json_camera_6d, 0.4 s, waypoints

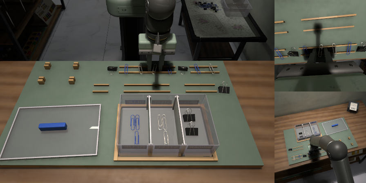R 60 -83 696, 0 64 77, -100 0 0, 25. Camera 519, 0 -64 -77
{"arm": {"position": [0.060, -0.083, 0.696], "rotation": [0.003, 0.770, -0.638, -1.000, 0.005, 0.002], "gripper": 0.025}}

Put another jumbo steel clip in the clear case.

{"arm": {"position": [0.060, -0.084, 0.696], "rotation": [0.003, 0.770, -0.638, -1.000, 0.005, 0.002], "gripper": 0.000}}
